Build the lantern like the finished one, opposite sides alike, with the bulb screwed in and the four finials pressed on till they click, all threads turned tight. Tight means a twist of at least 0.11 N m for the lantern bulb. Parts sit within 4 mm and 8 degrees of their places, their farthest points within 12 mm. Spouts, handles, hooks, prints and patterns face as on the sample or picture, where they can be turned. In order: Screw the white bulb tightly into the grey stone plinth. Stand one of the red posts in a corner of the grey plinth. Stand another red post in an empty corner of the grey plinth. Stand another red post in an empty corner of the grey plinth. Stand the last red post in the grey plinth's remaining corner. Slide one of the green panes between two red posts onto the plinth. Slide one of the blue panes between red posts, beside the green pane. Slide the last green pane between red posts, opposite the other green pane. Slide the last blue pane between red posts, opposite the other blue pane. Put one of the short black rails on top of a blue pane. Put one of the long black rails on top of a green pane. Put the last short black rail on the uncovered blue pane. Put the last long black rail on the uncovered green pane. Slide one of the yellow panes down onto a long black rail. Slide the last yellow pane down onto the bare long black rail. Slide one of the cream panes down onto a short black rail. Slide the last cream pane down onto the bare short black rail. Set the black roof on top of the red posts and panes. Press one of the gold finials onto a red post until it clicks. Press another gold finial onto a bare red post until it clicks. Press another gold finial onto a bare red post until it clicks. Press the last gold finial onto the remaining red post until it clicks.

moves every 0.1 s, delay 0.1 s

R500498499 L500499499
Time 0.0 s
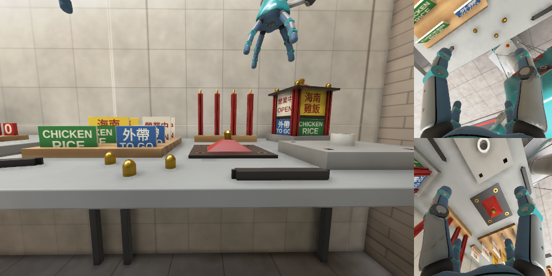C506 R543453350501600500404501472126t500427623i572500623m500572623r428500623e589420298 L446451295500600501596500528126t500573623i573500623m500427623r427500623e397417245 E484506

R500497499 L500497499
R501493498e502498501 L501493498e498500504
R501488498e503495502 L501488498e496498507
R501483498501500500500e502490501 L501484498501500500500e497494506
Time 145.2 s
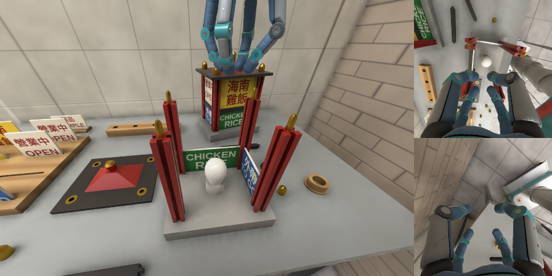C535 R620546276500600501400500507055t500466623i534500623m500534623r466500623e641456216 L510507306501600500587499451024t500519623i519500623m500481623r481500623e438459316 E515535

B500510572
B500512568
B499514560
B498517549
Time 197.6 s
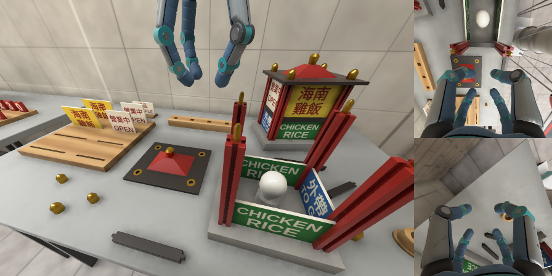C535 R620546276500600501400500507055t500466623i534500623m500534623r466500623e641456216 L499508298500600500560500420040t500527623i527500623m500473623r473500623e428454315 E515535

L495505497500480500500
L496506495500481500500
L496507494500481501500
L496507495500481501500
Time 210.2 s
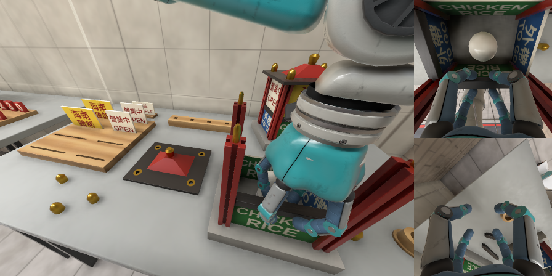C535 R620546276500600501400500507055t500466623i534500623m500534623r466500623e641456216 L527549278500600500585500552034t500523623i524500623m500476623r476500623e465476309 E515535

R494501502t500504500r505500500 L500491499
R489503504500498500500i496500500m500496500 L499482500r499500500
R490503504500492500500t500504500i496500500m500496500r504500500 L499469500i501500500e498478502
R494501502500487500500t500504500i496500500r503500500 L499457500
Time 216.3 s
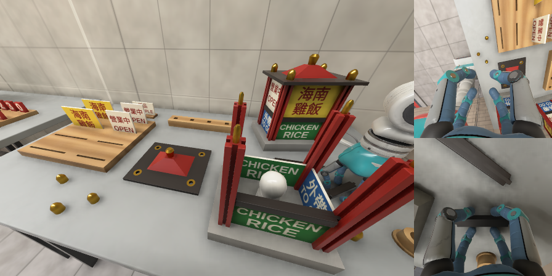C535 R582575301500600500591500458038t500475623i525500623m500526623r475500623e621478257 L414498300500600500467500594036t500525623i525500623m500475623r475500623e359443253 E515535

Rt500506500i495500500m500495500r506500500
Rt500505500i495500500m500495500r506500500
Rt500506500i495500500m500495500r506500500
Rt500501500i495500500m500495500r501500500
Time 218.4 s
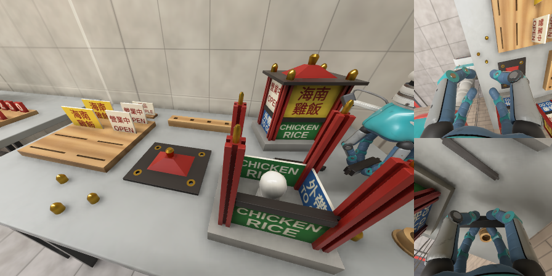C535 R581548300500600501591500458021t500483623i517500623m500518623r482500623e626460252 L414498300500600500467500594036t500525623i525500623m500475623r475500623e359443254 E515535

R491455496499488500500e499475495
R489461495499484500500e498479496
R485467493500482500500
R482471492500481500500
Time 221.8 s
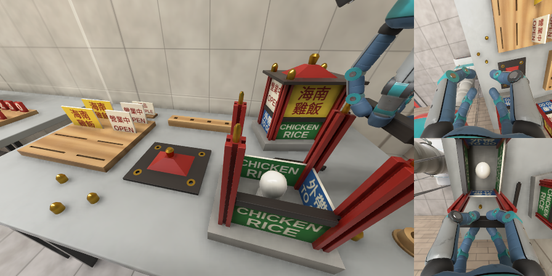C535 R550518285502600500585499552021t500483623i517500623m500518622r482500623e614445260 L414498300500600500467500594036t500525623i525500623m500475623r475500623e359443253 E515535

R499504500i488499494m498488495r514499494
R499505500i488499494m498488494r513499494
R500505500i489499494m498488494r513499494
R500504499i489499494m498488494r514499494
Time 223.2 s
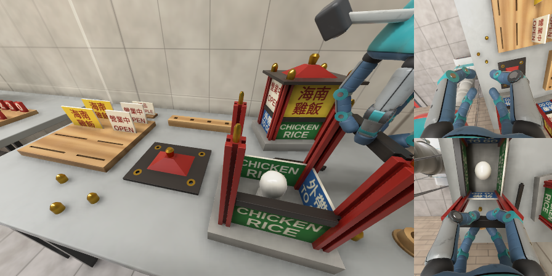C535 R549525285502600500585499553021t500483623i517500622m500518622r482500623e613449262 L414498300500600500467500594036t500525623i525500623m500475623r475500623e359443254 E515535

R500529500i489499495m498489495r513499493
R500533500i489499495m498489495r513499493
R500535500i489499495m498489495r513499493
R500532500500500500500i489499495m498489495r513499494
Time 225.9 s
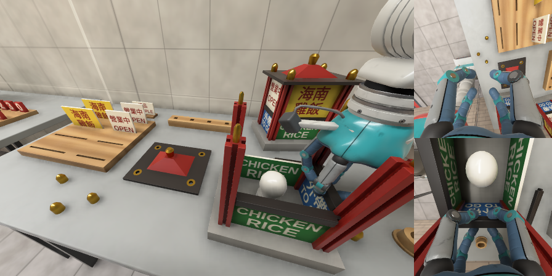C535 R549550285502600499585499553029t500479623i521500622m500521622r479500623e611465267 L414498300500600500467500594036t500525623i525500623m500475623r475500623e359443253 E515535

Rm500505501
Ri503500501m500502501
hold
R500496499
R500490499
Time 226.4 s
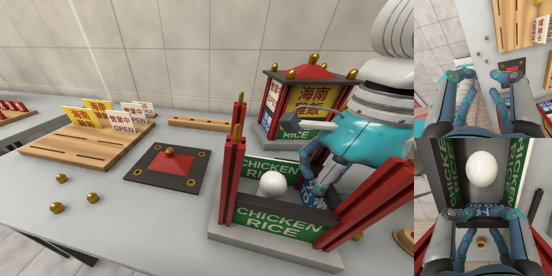C535 R549550285502600499585499553037t500475623i525500623m500525623r475500623e611464266 L414498300500600500467500594036t500525623i525500623m500475623r475500623e359443253 E515535

R500480499
R500466499
R500454499
R500446499
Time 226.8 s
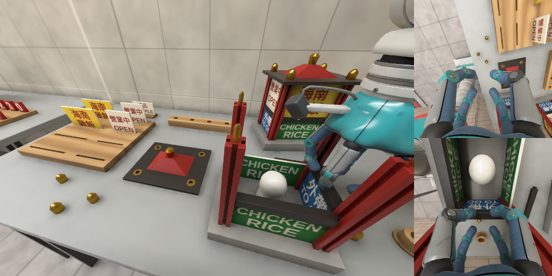C535 R549539285502600500585499553037t500475623i525500623m500525623r475500623e612456264 L414498300500600500467500594036t500525623i525500623m500475623r475500623e359443253 E515535

R501443500
R503443502e503467486
R505448504499498500500t500498500i502500500m500502500r498500500e501471487
R506464505499492500500
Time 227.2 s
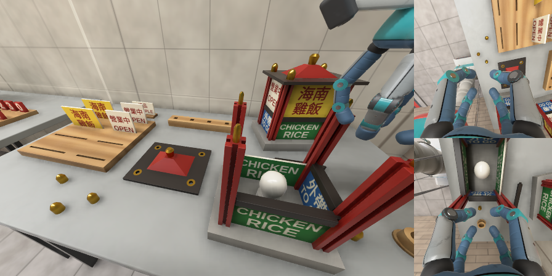C535 R550516286502600500585499553037t500475623i525500623m500525623r475500623e614442258 L414498300500600500467500594036t500525623i525500623m500475623r475500623e359443253 E515535

R507481506500485500500
R509494508500482500500
R510499510500481500500
R511501511500481500500
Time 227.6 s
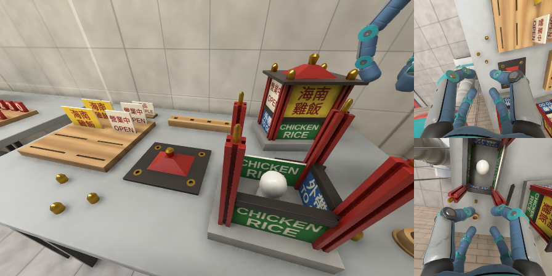C535 R553509289502600499574499568041t500473623i527500623m500527623r473500623e616442256 L414498300500600500467500594036t500525623i525500623m500475623r475500623e359443253 E515535

R512502511500481500500
R513503511500481500500
R513503512500480500500
R513502512500481500500
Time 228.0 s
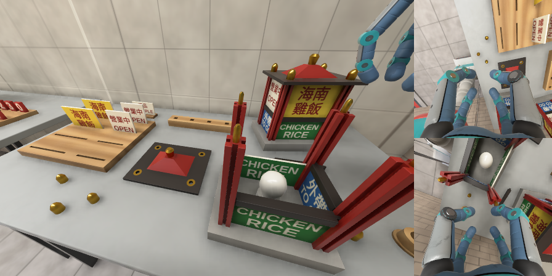C535 R559510294502600500548500587041t500473623i527500623m500527623r473500623e619446255 L414498300500600500467500594036t500525623i525500623m500475623r475500623e359443253 E515535

R512502511500481500500
R512502511500481500500e503503498
R512502511500481500500
R512502511501481500500
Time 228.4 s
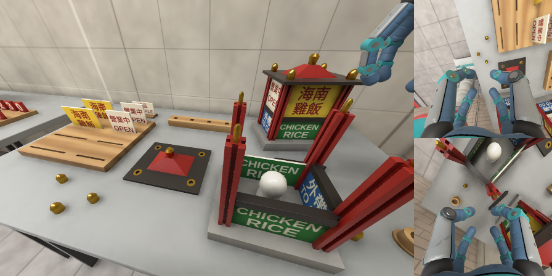C535 R565511300501600500522500598041t500473623i527500623m500527623r473500623e620448255 L414498300500600500467500594036t500525623i525500623m500475623r475500623e359443253 E515535

R513502511500480500500
R513502511500480500500
R512502511500481500500
R512502511500481500500
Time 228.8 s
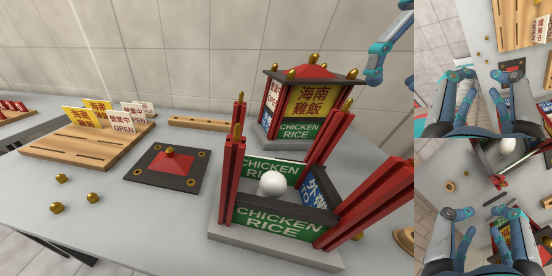C535 R570513305501600500493500600041t500473623i527500623m500527623r473500623e621450254 L414498300500600500467500594036t500525623i525500623m500475623r475500623e359443253 E515535

R512502511500481500500
R512502511500481500500
R512503511500481500500
R510504510500481501500
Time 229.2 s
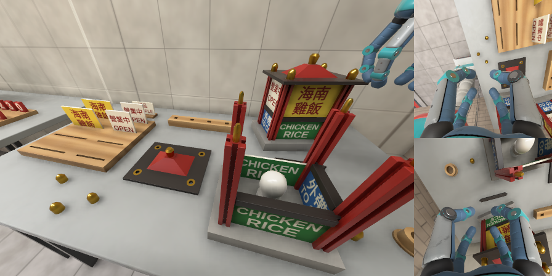C535 R575514309501600500468500595041t500473623i527500623m500527623r473500623e621452255 L414498300500600500467500594036t500525623i525500623m500475623r475500623e359443253 E515535

R506509510500482501500
R500526512501489500500e494511509
R494543514e490521515
R490550513500499500500e487527517
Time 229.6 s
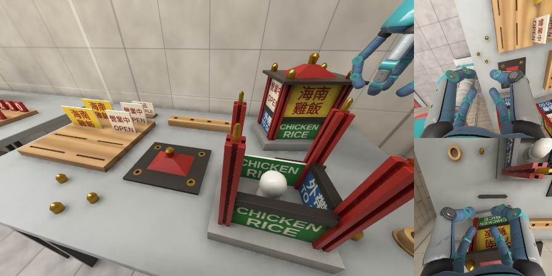C535 R577523315500600500447500585041t500473623i527500623m500527623r473500623e619459259 L414498300500600500467500594036t500525623i525500623m500475623r475500623e359443254 E515535

R488551512500500500500
R488550510
R488543510
R491533507
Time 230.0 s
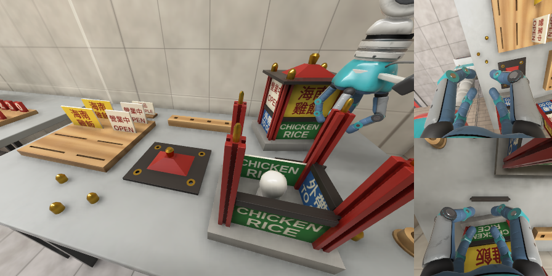C535 R572545320500600500446500584041t500473623i527500623m500527623r473500623e613471265 L414498300500600500467500594036t500525623i525500623m500475623r475500623e359443253 E515535

R495521504
R498510501
hold
hold
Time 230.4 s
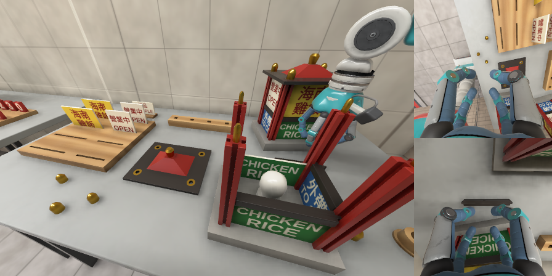C535 R570554322500600500446500584041t500473623i527500623m500527623r473500623e610475267 L414498300500600500467500594036t500525623i525500623m500475623r475500623e359443253 E515535

R500499499
R500506500
R500515500
R499526500
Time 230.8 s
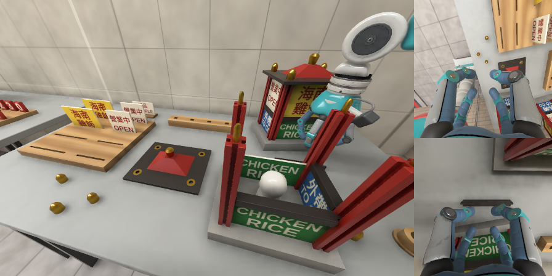C535 R570557322500600500446500584041t500473623i527500623m500527623r473500623e610477267 L414498300500600500467500594036t500525623i525500623m500475623r475500623e359443253 E515535

R499532500
R499531499
R499525500
R499520500
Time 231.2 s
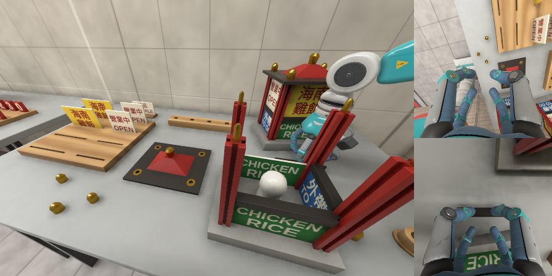C535 R570570322500600500446500584041t500473623i527500623m500527623r473500623e606485268 L414498300500600500467500594036t500525623i525500623m500475623r475500623e359443253 E515535

R499516499e491498506
R500508499e493491506
hold
hold
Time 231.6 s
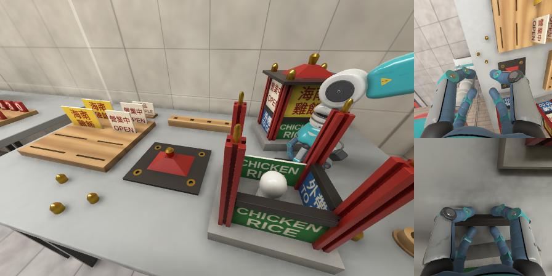C535 R570575322500600500446500584041t500473623i527500623m500527623r473500623e604485269 L414498300500600500467500594036t500525623i525500623m500475623r475500623e359443253 E515535

Rt500503500i495500500m500496500r504500500
Rt500504500m500495500r505500500
Rt500504500i494500500m500495500r505500500
Rt500504501i494500500m500495500r505500500
Rt500504501i494500500m500495500r505500500
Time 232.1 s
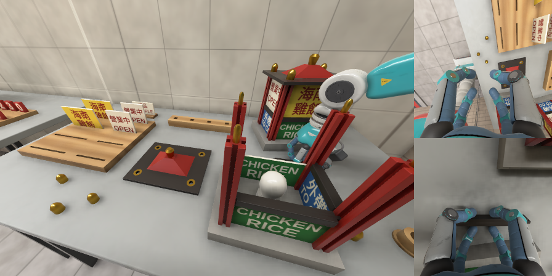C535 R570575322500600500446500584032t500477623i522500623m500523623r477500623e604485269 L414498300500600500467500594036t500525623i525500623m500475623r475500623e359443253 E515535

Rt500505500i494500500m500495500r505500500
Rt500506500i494500500m500495500r505500500
Ri499500500m500499500r501500500
Rt500504498i493500496m500494497r506500497
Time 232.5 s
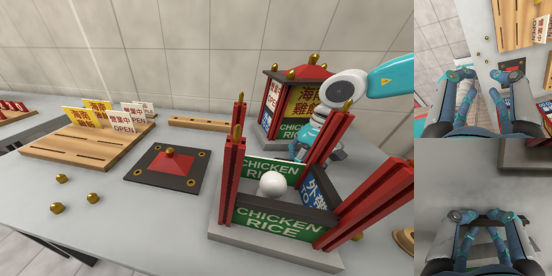C535 R570575322500600500446500584025t500482624i518500625m500519624r481500624e604485269 L414498300500600500467500594036t500525623i525500623m500475623r475500623e359443254 E515535

Rt500506496i488500494m500488494r511500495
Rt500509495i485500492m500484492r515500493
Rm500486493
Rt500508496r513500494
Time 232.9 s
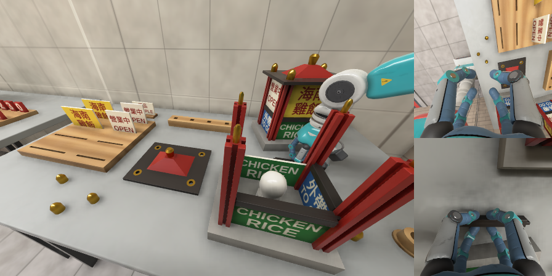C535 R570575322500600500446500584022t500483623i517500623m500518623r482500623e604485269 L414498300500600500467500594036t500525623i525500623m500475623r475500623e359443253 E515535

Ri487500494m500487494
hold
R500497500
R500491500
R500482500
R500470499
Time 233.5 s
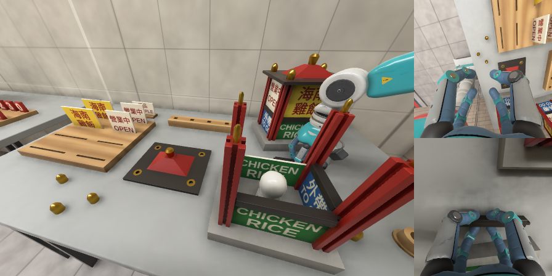C535 R569573322500600500446500584022t500483623i517500623m500518623r482500623e605483269 L414498300500600500467500594036t500525623i525500623m500475623r475500623e359443253 E515535

R500458499
R499451499
R498448498
R498447498
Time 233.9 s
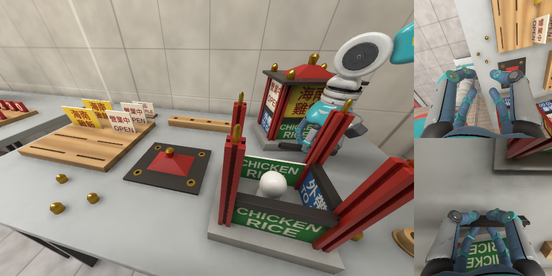C535 R569558322500600500446500584022t500483623i517500623m500518623r482500623e608474268 L414498300500600500467500594036t500525623i525500623m500475623r475500623e359443253 E515535

R498446498
R497447497
R493448496e500469496
R483455490
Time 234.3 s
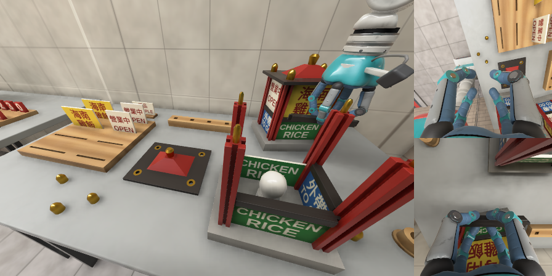C535 R568533321500600500446500584022t500483623i517500623m500518623r482500623e611458266 L414498300500600500467500594036t500525623i525500623m500475623r475500623e359443254 E515535

R474462484
R466470480
R461475478500501500500
R458477476i487501494r513501494
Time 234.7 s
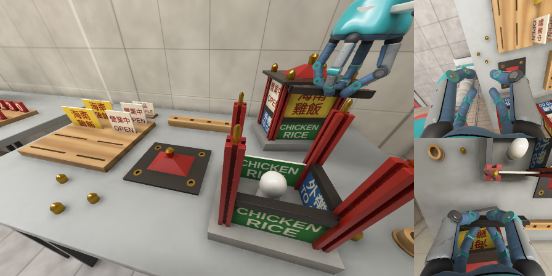C535 R556518314500600500447500585022t500483623i517500623m500518623r482500623e607449266 L414498300500600500467500594036t500525623i525500623m500475623r475500623e359443254 E515535

R459478476i487501494r513501494
R463484477i487501494r513501494
R468493480i487501494r513501494
R480504488i487501494r513501493
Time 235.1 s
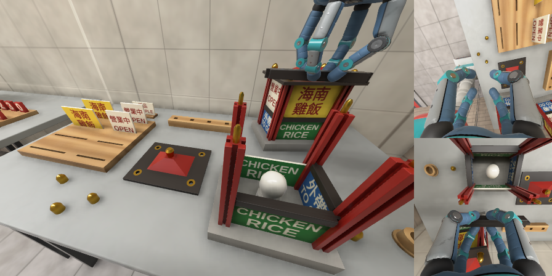C535 R540510305500600500447500585022t500483623i517500623m500518623r482500623e600444269 L414498300500600500467500594036t500525623i525500623m500475623r475500623e359443254 E515535

R492512496i487501494r513501493e494503504
R499510499i487501494r513501494
Ri487501494r513501494
Ri487501494r513501494
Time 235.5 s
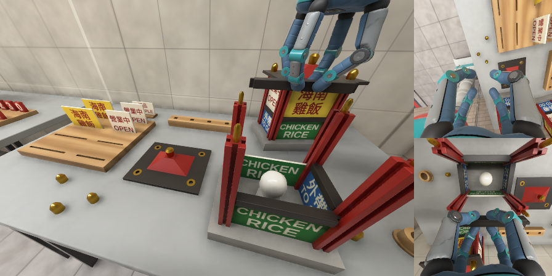C535 R536514303500600500447500585022t500483623i517500623m500518623r483500623e599445270 L414498300500600500467500594036t500525623i525500623m500475623r475500623e359443253 E515535

Ri487502494r513502494
Ri487502494r513502494
R500501500i487502494r513502494
R499503501499499500500i487502494r513502494
R498504501i487502494r513502494
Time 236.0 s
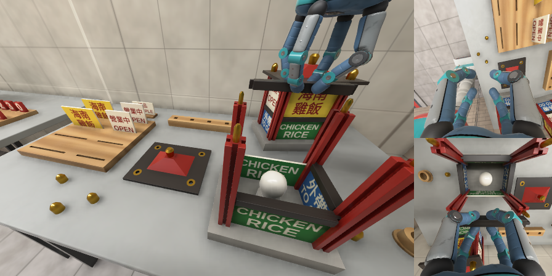C535 R536515303500600500447500585022t500483623i517500623m500518623r483500623e599446270 L414498300500600500467500594036t500525623i525500623m500475623r475500623e359443253 E515535

R499504501i487502494r513502494
R500504500i487502494r513502494
R500504499i487502494r513502494
R500505499i487502494r513502494
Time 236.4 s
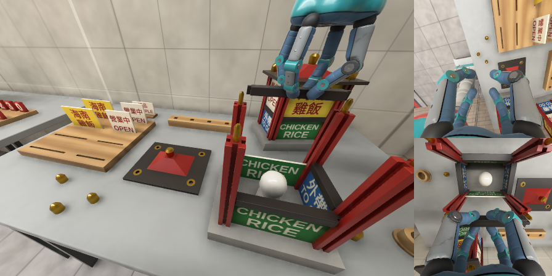C535 R536517303500600499447501584022t500483623i517500623m500518623r483500623e598447271 L414498300500600500467500594036t500525623i525500623m500475623r475500623e359443253 E515535

R500505499i487502494r513502494
R500504499i487502494r513502494
R499504499t500507497i487502494r513502494
R499505500i487502494r513502494
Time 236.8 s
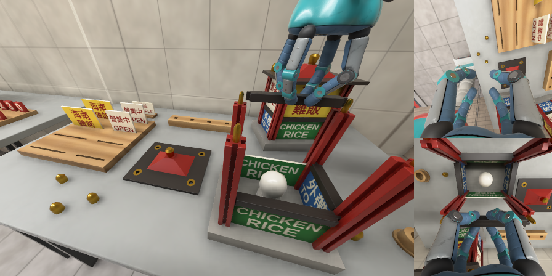C535 R535519303500600499446501584022t500483623i517500623m500518623r483500623e598448271 L414498300500600500467500594036t500525623i525500623m500475623r475500623e359443253 E515535

R500505500i487502494r513502494
R500504499i487502494r513502494
R500504499i487502494r513502494
Ri487502494r513502494
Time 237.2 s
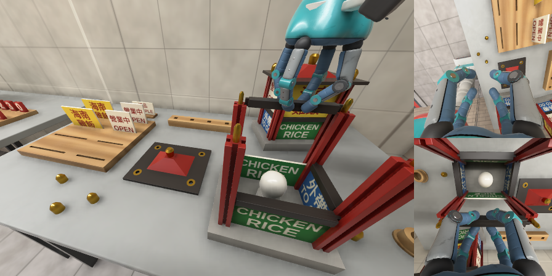C535 R535522303500600499446501584022t500483623i517500623m500518623r483500623e598450272 L414498300500600500467500594036t500525623i525500623m500475623r475500623e359443253 E515535

Ri487502494r513502494
Ri487502494r513502494
Ri487502494r513502494
R500500499i487502494r513502494
R500507499i487502494r513502494
R500516499i487502494r513502494
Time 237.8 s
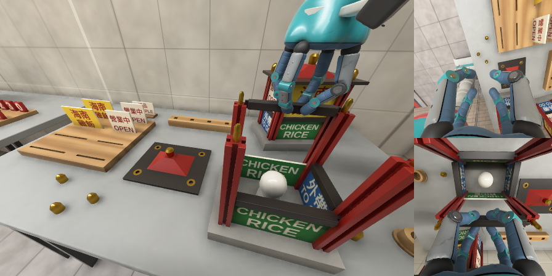C535 R535524303500600499446501584022t500483623i517500623m500518623r483500623e598451272 L414498300500600500467500594036t500525623i525500623m500475623r475500623e359443253 E515535

R500525499i487502494r513502494
R500531499i487502494r513502494
R500534499i487502494r513502494
R500534499500501500500i487502494m500486494r513502494
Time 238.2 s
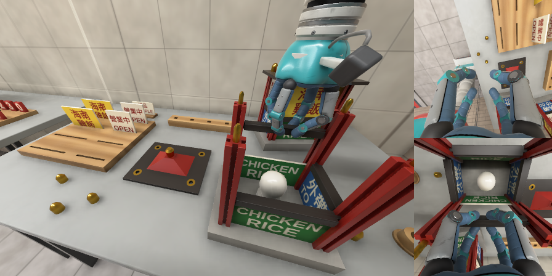C535 R535537303500600499446501584022t500483623i517500623m500518623r483500623e597459274 L414498300500600500467500594036t500525623i525500623m500475623r475500623e359443253 E515535

R499529499i487502494r513502494
R499523499i487502494r513502494
R500517499i487502494r513502494e496506502
R500512499i487502494r513502494e496505502
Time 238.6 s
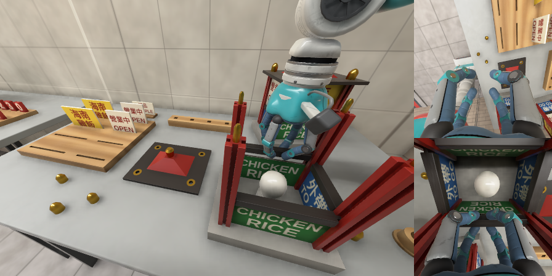C535 R535548303500600499447501585022t500483623i517500623m500518623r483500623e595465275 L414498300500600500467500594036t500525623i525500623m500475623r475500623e359443253 E515535

Ri487502494r513502494
R500501499i487502494r513502494
Ri487502494m500487494r513502494
Ri487502494r513502494
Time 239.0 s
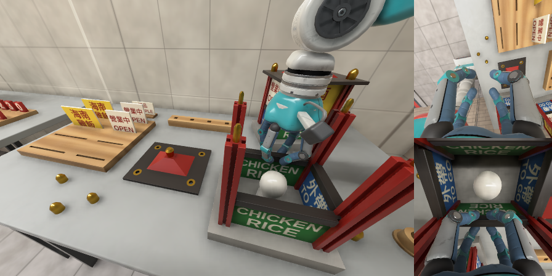C535 R535549303500600499447501585023t500482623i518500623m500518623r482500623e595466275 L414498300500600500467500594036t500525623i525500623m500475623r475500623e359443253 E515535

Rt500505498i490502496m500490496r510502496
Rt500502500i497501499m500497499r503501499
Rt500499500i501500500m500501500r499500500
Rt500498500i502500500m500502500r498500500
Rt500497500i503500500m500503500r497500500
Rt500496500i504500500m500504500r496500500
Rt500494500i507500500m500506500r494500500
Rt500496500i505500500m500504500r496500500
hold
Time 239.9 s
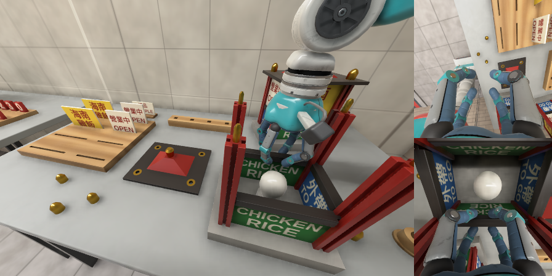C535 R535549303500600499447501585034t500476623i523500623m500524623r476500623e595466275 L414498300500600500467500594036t500525623i525500623m500475623r475500623e359443253 E515535

hold
R500498499
R500491499
R500480500
R500466500
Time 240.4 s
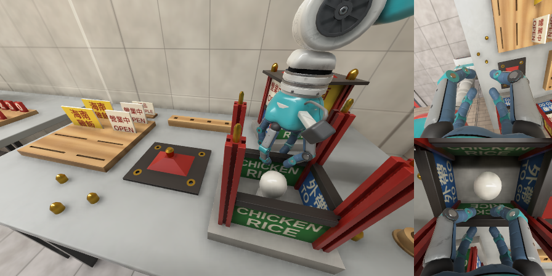C535 R535547303500600499447501585037t500475623i525500624m500525623r475500623e596463275 L414498300500600500467500594036t500525623i525500623m500475623r475500623e359443253 E515535

R500455499
R500448499
R500445499
R500446499
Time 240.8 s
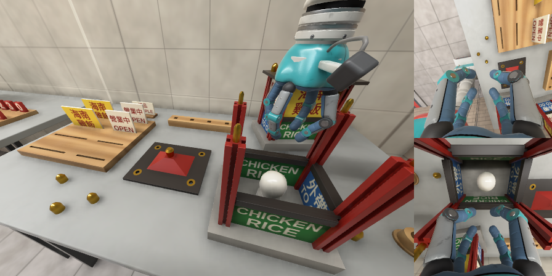C535 R535528303500600499447500585037t500475623i525500624m500525623r475500623e598452272 L414498300500600500467500594036t500525623i525500623m500475623r475500623e359443253 E515535

R500451499
R499463499e498478494
R500475499e497484496
R500487499e499493498
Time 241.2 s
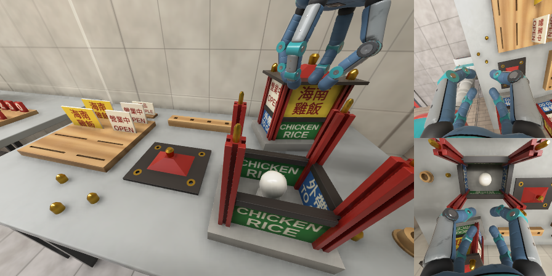C535 R535510303500600499447501585037t500475623i525500624m500525623r475500623e598443269 L414498300500600500467500594036t500525623i525500623m500475623r475500623e359443254 E515535

R500495499e499499500
Re500500500
hold
B500500499
B500500493
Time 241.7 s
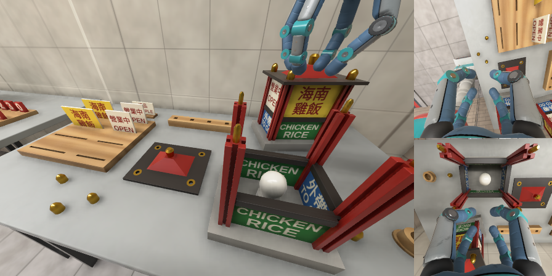C535 R535508303500600499447501585037t500475623i525500624m500525623r475500623e598442269 L414498300500600500467500594036t500525623i525500623m500475623r475500623e359443253 E515535

B500500480
B500500465
R501499499 B500499452
L501499501 B500498442
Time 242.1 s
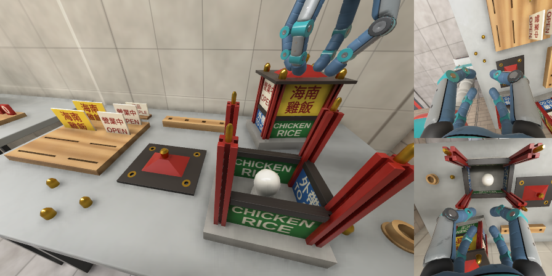C535 R535508303500600499447501585037t500475623i525500624m500525623r475500623e599442267 L414498300500600500467500594036t500525623i525500623m500475623r475500623e360443256 E515535

B500497433
B500495427
R501499499 B500493426
L501499500 B500491427
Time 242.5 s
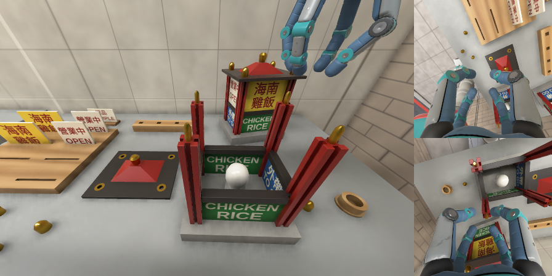C535 R536508303500600499447501585037t500475623i525500624m500525623r475500623e600442266 L415498300500600500467500594036t500525623i525500623m500475623r475500623e360443258 E515535

B500489431
B501487437
B501485445
B502483456
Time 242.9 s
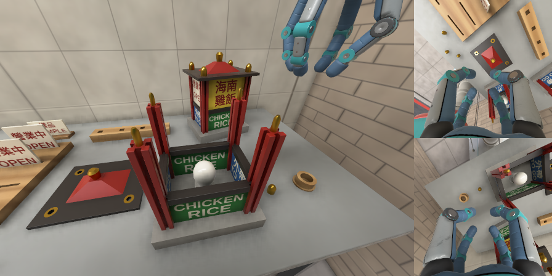C535 R536508303500600499447501585037t500475623i525500624m500525623r475500623e599442267 L415498300500600500467500594036t500525623i525500623m500475623r475500623e359443256 E515535

R499498500 B503482468
L500499500 B503480485
R499499500 L499499499
hold
